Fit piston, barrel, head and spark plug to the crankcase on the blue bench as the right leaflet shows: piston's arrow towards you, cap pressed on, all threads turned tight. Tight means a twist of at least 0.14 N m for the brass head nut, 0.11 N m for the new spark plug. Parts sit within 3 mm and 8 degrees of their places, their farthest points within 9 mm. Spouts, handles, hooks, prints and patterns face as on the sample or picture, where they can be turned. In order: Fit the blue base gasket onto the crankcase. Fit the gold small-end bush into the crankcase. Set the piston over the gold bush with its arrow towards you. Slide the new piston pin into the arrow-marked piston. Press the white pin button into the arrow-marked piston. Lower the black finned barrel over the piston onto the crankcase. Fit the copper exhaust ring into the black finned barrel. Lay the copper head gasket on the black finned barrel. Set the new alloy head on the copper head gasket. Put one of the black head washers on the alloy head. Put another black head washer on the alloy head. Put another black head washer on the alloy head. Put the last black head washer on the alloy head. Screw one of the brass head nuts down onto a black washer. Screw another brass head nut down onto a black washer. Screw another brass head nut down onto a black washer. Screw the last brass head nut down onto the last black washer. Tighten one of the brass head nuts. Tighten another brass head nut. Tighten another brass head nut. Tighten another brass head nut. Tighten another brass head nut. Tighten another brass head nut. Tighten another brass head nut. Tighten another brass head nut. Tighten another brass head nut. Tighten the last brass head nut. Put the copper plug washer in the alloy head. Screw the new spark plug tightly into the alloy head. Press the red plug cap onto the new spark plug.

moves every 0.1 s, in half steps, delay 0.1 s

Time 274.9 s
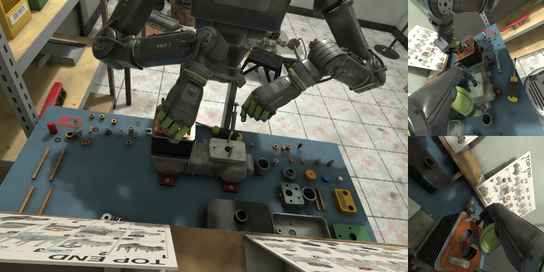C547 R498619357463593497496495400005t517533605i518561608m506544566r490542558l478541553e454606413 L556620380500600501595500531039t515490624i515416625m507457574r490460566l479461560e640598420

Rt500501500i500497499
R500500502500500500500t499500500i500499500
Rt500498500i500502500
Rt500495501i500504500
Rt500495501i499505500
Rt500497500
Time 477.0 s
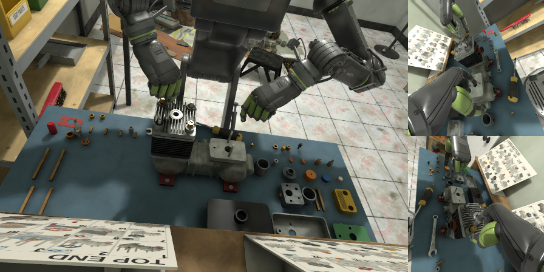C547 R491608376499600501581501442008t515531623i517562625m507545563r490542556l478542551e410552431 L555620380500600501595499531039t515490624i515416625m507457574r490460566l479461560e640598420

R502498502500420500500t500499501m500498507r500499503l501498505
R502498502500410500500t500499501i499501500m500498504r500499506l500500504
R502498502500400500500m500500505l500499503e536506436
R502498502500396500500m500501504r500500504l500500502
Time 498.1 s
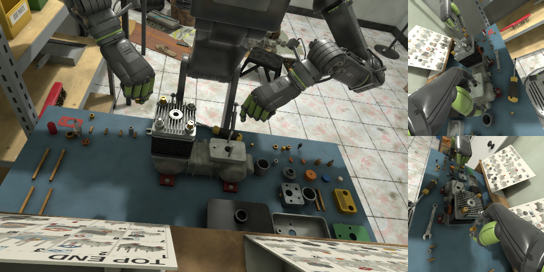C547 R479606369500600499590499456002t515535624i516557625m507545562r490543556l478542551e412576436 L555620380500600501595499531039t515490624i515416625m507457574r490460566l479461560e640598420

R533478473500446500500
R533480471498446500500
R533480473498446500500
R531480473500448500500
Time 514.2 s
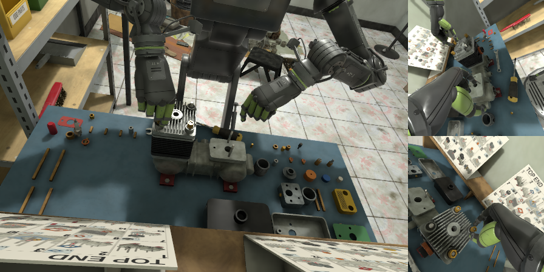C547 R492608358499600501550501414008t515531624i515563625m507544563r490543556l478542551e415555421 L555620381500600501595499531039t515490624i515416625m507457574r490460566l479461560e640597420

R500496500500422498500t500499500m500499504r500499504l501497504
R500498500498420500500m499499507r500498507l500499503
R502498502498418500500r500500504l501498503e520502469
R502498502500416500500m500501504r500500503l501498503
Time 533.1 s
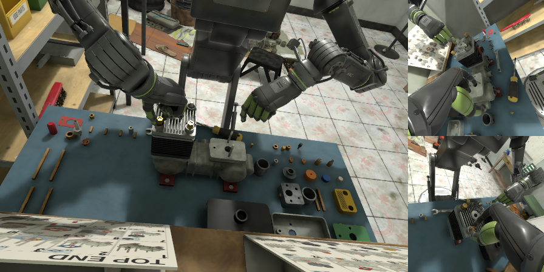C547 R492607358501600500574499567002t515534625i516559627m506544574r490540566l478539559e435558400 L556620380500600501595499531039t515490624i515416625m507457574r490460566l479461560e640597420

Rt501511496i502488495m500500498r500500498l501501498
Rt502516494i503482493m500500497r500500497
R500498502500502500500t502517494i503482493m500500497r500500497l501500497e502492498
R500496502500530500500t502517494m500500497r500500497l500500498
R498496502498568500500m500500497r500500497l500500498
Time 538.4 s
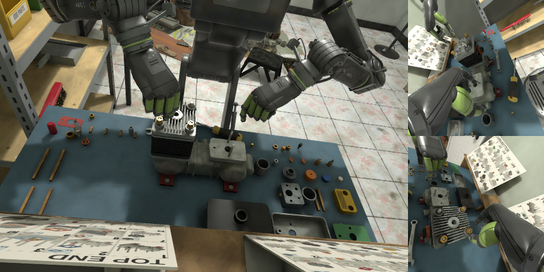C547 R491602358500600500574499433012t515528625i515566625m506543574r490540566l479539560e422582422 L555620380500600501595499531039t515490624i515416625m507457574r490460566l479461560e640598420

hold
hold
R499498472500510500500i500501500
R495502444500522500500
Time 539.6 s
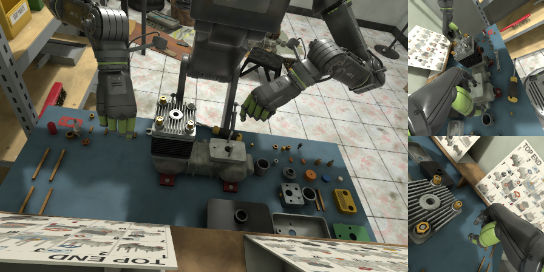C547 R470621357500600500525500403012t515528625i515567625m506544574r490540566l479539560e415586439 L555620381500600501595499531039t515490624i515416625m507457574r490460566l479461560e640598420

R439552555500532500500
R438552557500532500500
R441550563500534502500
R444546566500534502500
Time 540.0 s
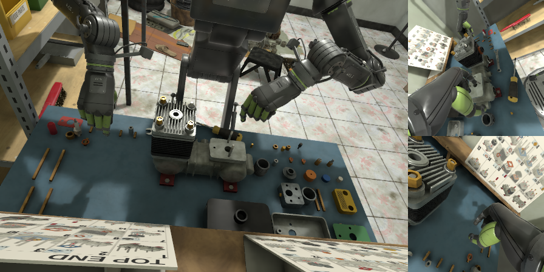C547 R456633369500600500500500400012t515528625i515567625m506544574r490540566l479539560e408578454 L555620380500600501595499531039t515490624i515416625m507457574r490460566l479461560e640598420

R449544571500534500500
R452542575500534500500
R454540578500532500500
R457538582500532500500
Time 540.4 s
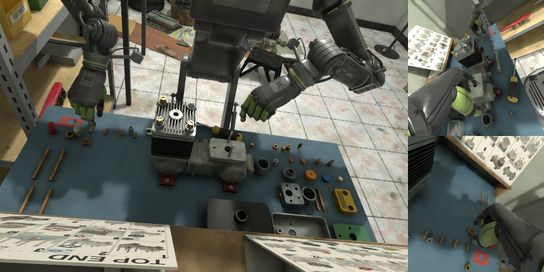C547 R446641382500600499478499402012t515528625i515567625m506544574r490540566l479539560e404567461 L555620380500600501595499531039t515490624i515416625m507457574r490460566l479461560e640598420

R459536581502534500500
R462534577500532500500
R473536558500524500500
R485538536500514500500
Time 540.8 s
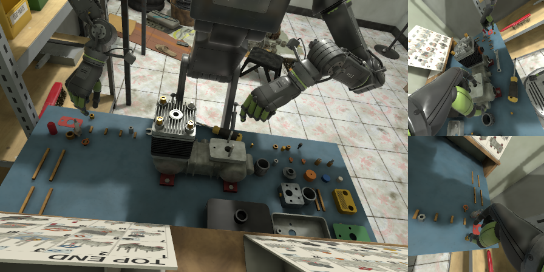C547 R436651399500600499455499411012t515528625i515567625m506544574r490540566l479539560e403553460 L555620380500600501595499531039t515490624i515416625m507457574r490460566l479461560e640598419

R493524518
hold
hold
hold
hold
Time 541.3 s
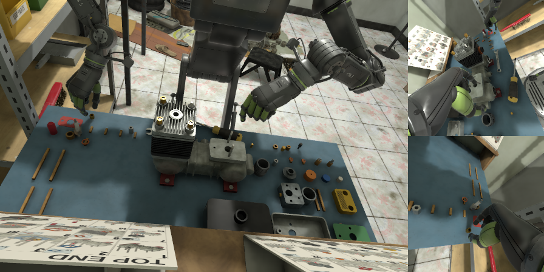C547 R435654402500600499452499412012t515528625i515567625m506544574r490540566l479539560e403555461 L555620380500600501595499531039t515490624i515416625m507457574r490460566l479461560e640598419

hold
R502498500
hold
R502496500
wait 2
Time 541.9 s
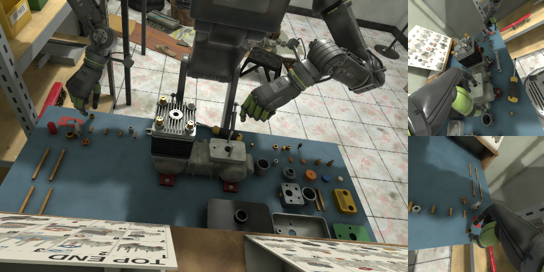C547 R435654401500600499452499412012t515528625i515567625m506544574r490540566l479539560e403556461 L555620380500600501595499531039t515490624i515416625m507457574r490460566l479461560e640598419

R502510502
R502522502500502500500
R503526504
R502524502
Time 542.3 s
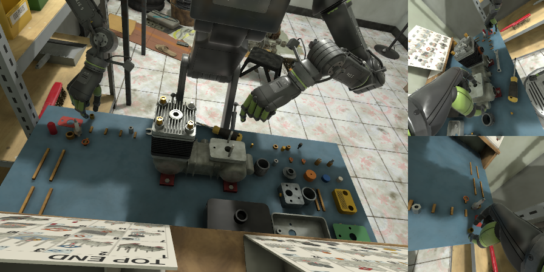C547 R435658401500600499452500413012t515528625i515567625m506544574r490540566l479539560e403561463 L555620380500600501595499531039t515490624i515416625m507457574r490460566l479461560e640598419

R502514502
hold
hold
Rt500507499i500495500
hold
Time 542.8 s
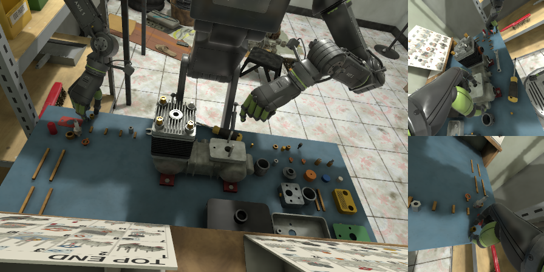C547 R435660401500600499452500413010t515529625i515566625m506544574r490540566l479539560e404564464 L555620380500600501595499531039t515490624i515416625m507457574r490460566l479461560e640598419

Rt500506500i500495500
Rt500504500i500495500
Rt500503500i500495500
Rt500501500i500499500
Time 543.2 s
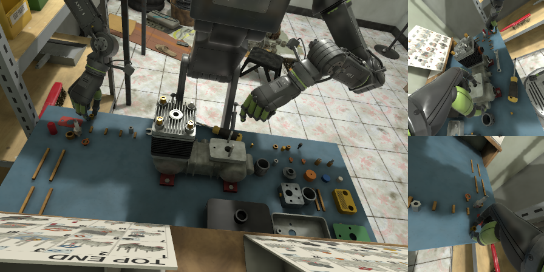C547 R435660401500600499452500413002t515535625i515560626m506544574r490540566l479539560e404563464 L555620380500600501595499531039t515490624i515416625m507457574r490460566l479461560e640598419

Rt501506498i501494498m500500499r500500499l500500499
Rt502512496i502489496m500500497r500500497l500500497
R502496502t502515495i503486495
R502488502t501514495i502487495m500500497r500500497l501500497
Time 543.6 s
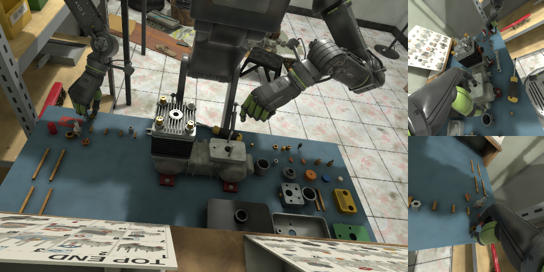C547 R435660401500600499452500413000t515536624i516559625m506544572r490540564l479539558e404564464 L555620380500600501595499531039t515490624i515416625m507457574r490460566l479461560e640598419

R502480502t501514495i502486495m500500497r500500497
R500470500m500500497r500500497l501501498
R500466500m500500497r500500497l500500498
R502476502
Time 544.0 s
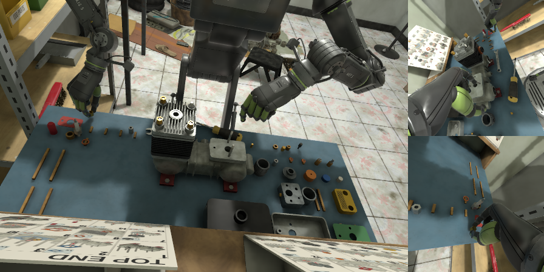C547 R435655401500600499452500413000t515537624i516559625m506544568r490540560l479540554e403557461 L555620380500600501595499531039t515490624i515416625m507457574r490460566l479461560e640598419

Rt502514495m500500497r500501497l500500498
hold
Rm500500497l500501498
Rm500500497r499501499
hold
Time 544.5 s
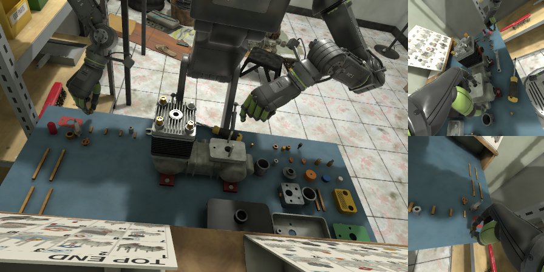C547 R435654401500600499452500412000t515537624i516559625m506544565r491541557l479540552e403556461 L555620380500600501595499531039t515490624i515416625m507457574r490460566l479461560e640598419

R512488500
R529470500m500501500r500501499l500501500
R543454502
R549448501
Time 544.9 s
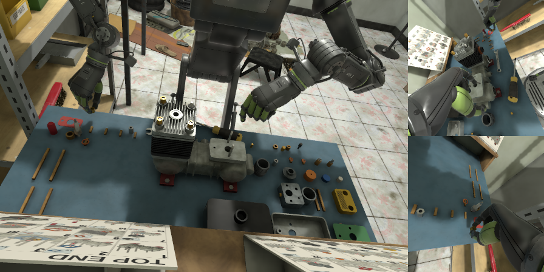C547 R439650401500600499452500413000t515537624i516559625m506545563r490542556l478541551e403555461 L555620380500600501595499531039t515490624i515416625m507457574r490460566l479461560e640598419

R547456493
R541468480500498500500
R535476473500488500500
R535478469500474500500
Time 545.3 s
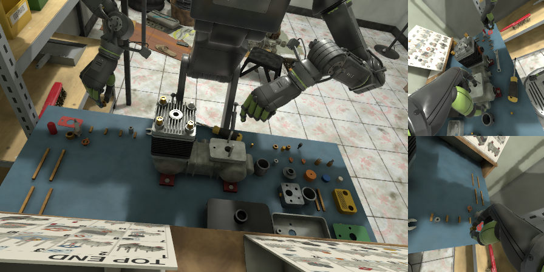C547 R448642398500600500453500412000t515537624i516559625m506545563r490542556l478541551e403562462 L555620380500600501595499531039t515490624i515416625m507457574r490460566l479461560e640598419

R537474468500460500500
R538470474500450500500
R539462478498446500500
R539456480498444500500
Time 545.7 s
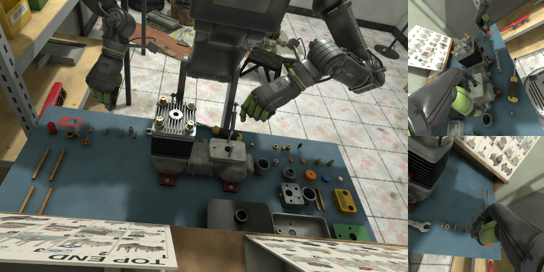C547 R456636392500600500484500401000t515537624i516559625m506545563r490542556l478541551e403559461 L555620380500600501595499531039t515490624i515416625m507457574r490460566l479461560e640598419

R541452482500444498500t503513496r500501499
R544448485500444498500
R547444489498444500500
R550440494498444500500
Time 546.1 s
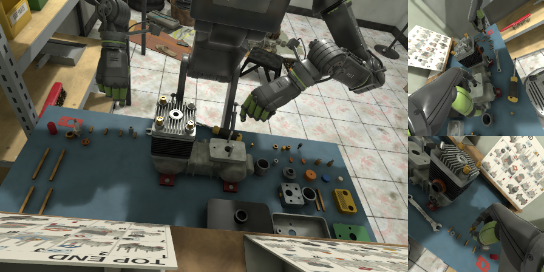C547 R465626389500600499526499403001t516536624i516559625m506545563r490543556l478541551e403554459 L555620380500600501595499531039t515490624i515416625m507457574r490460566l479461560e640598419

R555442501500446498500
R560444506500446498500
R564448512500444500500
R565454518500442500500
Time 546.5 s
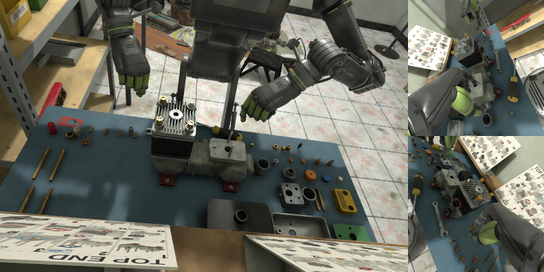C547 R477614389500600499563499422001t516536624i516559625m506545563r490543556l478541551e404567457 L555620380500600501595499531039t515490624i515416625m507457574r490460566l479461560e640598419

R564464516500442498500
R563474510500444498500
R561482498500444500500
R556488485500444500500
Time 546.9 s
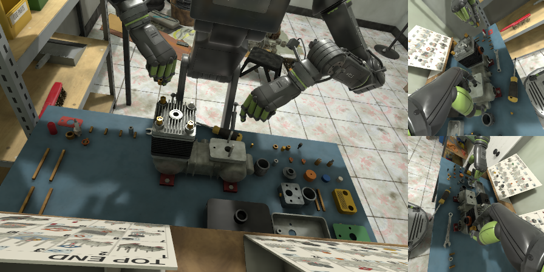C547 R489607392501600499587498451001t516536624i516559625m506545563r490543556l478541551e409579447 L555620380500600501595499531039t515490624i515416625m507457574r490460566l479461560e640598419

R553492477500446500500
R552492475500446498500
R552492475500446498500
R552490475500446498500
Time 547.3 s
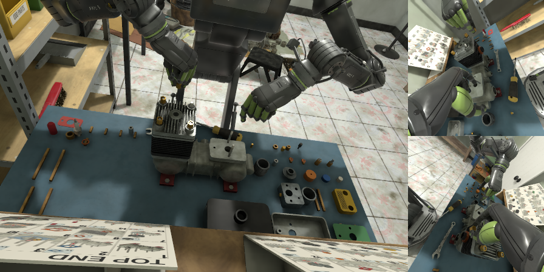C547 R501605387502600499600498492001t516536624i516559625m506545563r490543556l478541551e422589428 L555620380500600501595499531039t515490624i515416625m507457574r490460566l479461560e640598419

R544486473500446498500
R531482471500446500500
R515480471500448500500
R498482470500454498500
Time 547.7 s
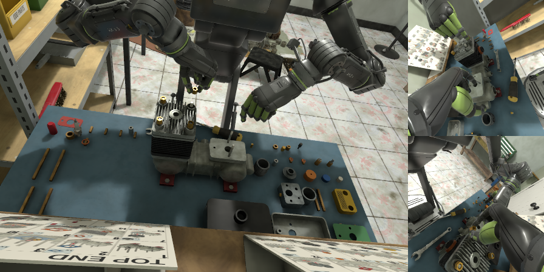C547 R510603381503600501594497533001t516536624i516559625m506545563r490543556l478541551e436590411 L556620380500600501595499531039t515490624i515416625m507457574r490460566l479461560e640598420

R491494475498466498500e517470470
R491514483498478500500e503478485
R492520491500488500500e501492494
R498510498500494500500
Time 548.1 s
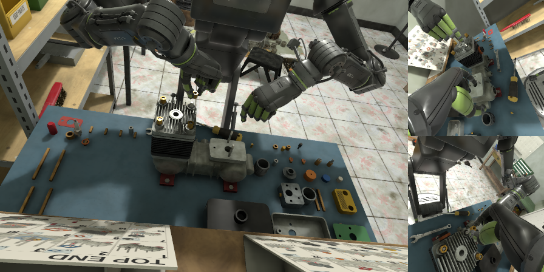C547 R510602375503600501582497558001t516536624i516559625m506545563r490543556l478541551e441585404 L556620380500600501595500531039t515490624i515416625m507457574r490460566l479461560e640598420

hold
R500498502
hold
R498500502
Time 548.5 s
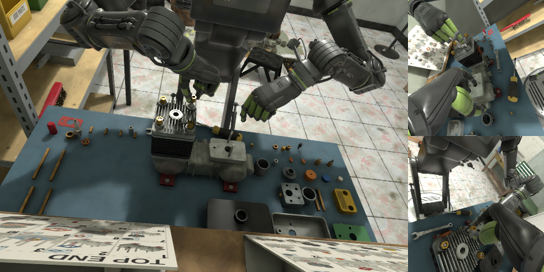C547 R509604375503600501580497560001t516536624i516559625m506545563r490543556l478541551e441585404 L556620380500600501595499531039t515490624i515416625m507457574r490460566l479461560e640598420

R498504502498500502500
R498506502
R501502504
hold
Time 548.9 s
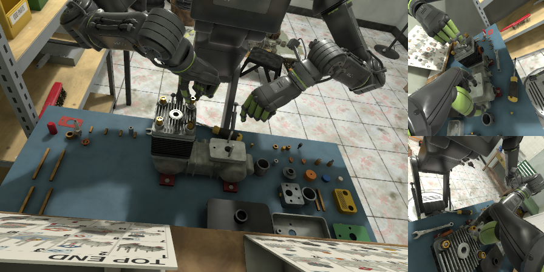C547 R509605375502600501580498560001t516536624i516559625m506545563r490543556l478541551e441585404 L556620380500600501595499531039t515490624i515416625m507457574r490460566l479461560e640598420

R500498502
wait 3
R499498504
hold
hold
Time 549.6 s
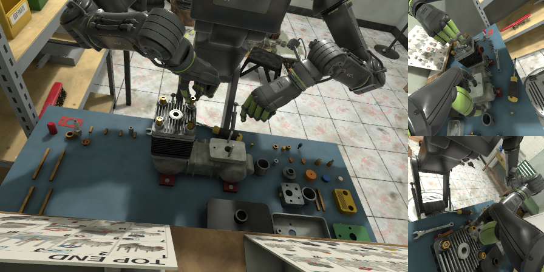C547 R509605375502600501580498560001t516536624i516559625m506545563r490543556l478541551e441585404 L556620380500600501595499531039t515490624i515416625m507457574r490460566l479461560e640598420

hold
R500504502
R500508500500500498500
R500510502
R500510502
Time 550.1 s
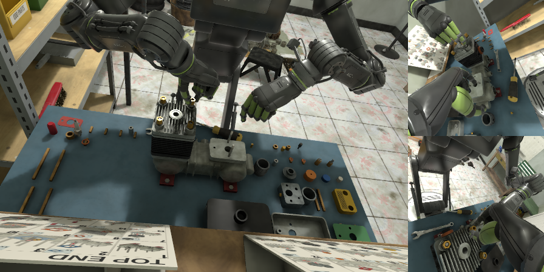C547 R509606375503600501580497560001t516536624i516559625m506545563r490543556l478541551e441586405 L556620380500600501595499531039t515490624i515416625m507457574r490460566l479461560e640598420

R500506502
R500502502
hold
hold
R498500502500546500500t501515495i502485495
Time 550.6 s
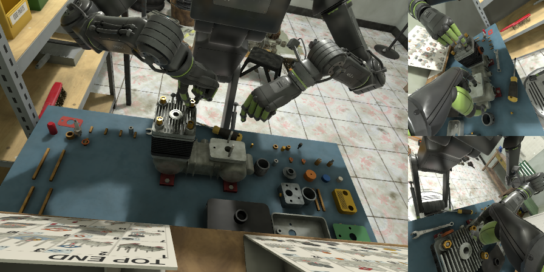C547 R509607375503600501580497560001t516536624i516559625m506545563r490543556l478541551e441587405 L556620380500600501595499531039t515490624i515416625m507457574r490460566l479461560e640598420

R498500502500590502500t501516494i502484494
R497500505500606500500
R498500502498608500500i503483494
R498500502498608500500
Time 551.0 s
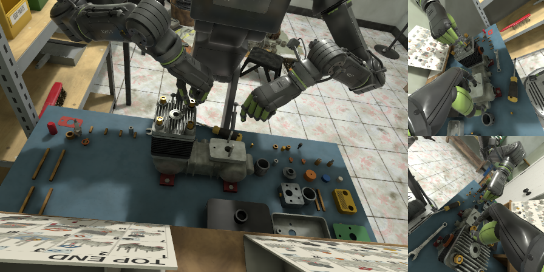C547 R509607375502600499600498491000t515537624i516559625m506545563r490543556l478541551e429588417 L555620381500600501595499531039t515490624i515416625m507457574r490460566l479461560e640598420

R498502502500606498500
R501502504500606498500
R501502504498608500500e524530495
R501502504498608502500
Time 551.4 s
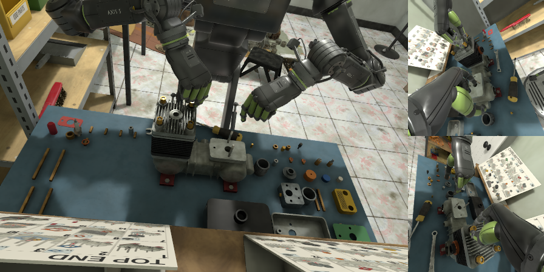C547 R509608375501600497570497429000t514537624i517559626m506545563r490543556l478541551e426590422 L556620381500600501595499531039t515490624i515416625m507457574r490460566l479461560e640598419

R501500504500604500500
R501500504500584500500
R501500504500560502500t504516494i502483493e547502458
R501500504500548502500e525468452
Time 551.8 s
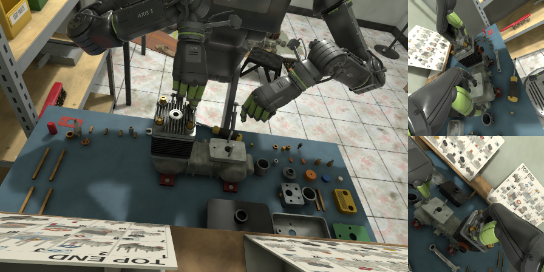C547 R509608376500600497504497400000t514537624i517559626m506545563r490543556l478541551e441597412 L556620380500600501595499531039t515490624i515416625m507457574r490460566l479461560e640598419

R503500504500546502500e504416436
R501500504500538502500e494398440
R496500503500520500500
R498500502
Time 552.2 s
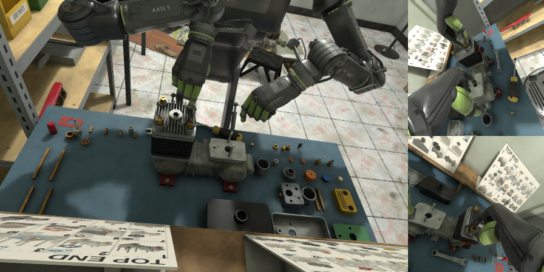C547 R509608376498600496479496402000t515536624i517559625m506545563r490543556l478541551e441581402 L556620380500600501595499531039t515490624i515416625m507457574r490460566l479461560e640598419

hold
hold
Rt502509497i500491497e500492498
R500500502500492502500t500501500i500499500e487478498
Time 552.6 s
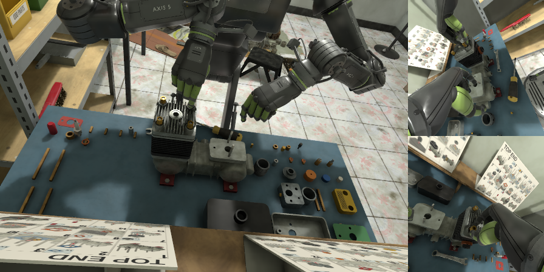C547 R509608376499600497478496402001t515536624i516559625m506545563r490543556l478541551e441580402 L556620380500600501595499531039t515490624i515416625m507457574r490460566l479461560e640598420

R498500502502456500500t500498500i500502500e448462525
R498500502502416500500t500496500i501504500
R496498501502396500500t500496500i500504500e413474574
R498494500502394498500
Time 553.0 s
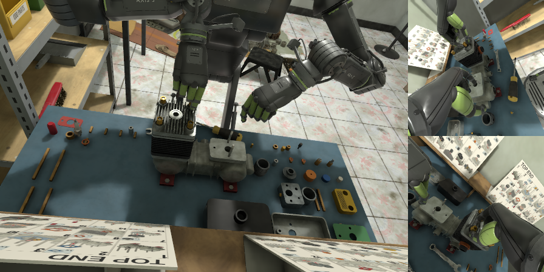C547 R509608376498600498520498402006t515533624i517563626m506545563r490543556l478541551e431575407 L556620380500600501595500531039t515490624i515416625m507457574r490460566l479461560e640598420

R500494500500398498500t500498500r500500501e447466553
R502494500500404498500m500500502r500499502l500500502e463444530
R502494498499410496500t500499500l500499502e478442512
R501492496499416496500t500499500i499500500m500499506r500500503l500499504
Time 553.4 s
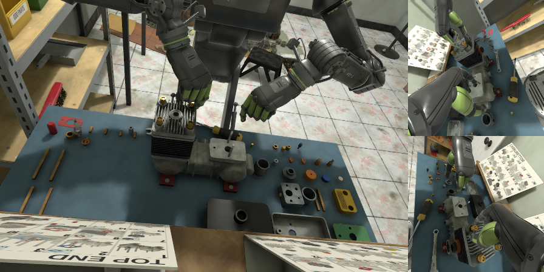C547 R509608376500600499586500448009t515531624i516564626m506545564r490542558l478541553e418563418 L555620380500600501595499531039t515490624i515416625m507457574r490460566l479461560e640598419

R502494498500416498500t500499500m500500504r500498505l500500503
R502496500500412500500m500499507r500499504l500500503
R504496499500406500500r500501503
R504496501500400500500m500499504r500500502l500500502
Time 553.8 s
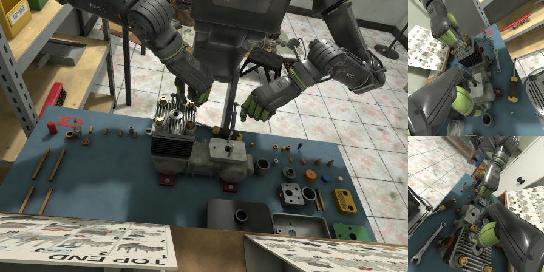C547 R509608375500600500599500513009t515530624i515565626m506543572r490542562l478540556e424564411 L555620380500600501595499531039t515490624i515416625m507457574r490460566l479461560e640598419

R505496503500396500500m500500502r500500502e563508439
R503498504500394500500l501500501
R503496504500394500500r500499502l501499502e576494440
R501498504498396500500l501499501
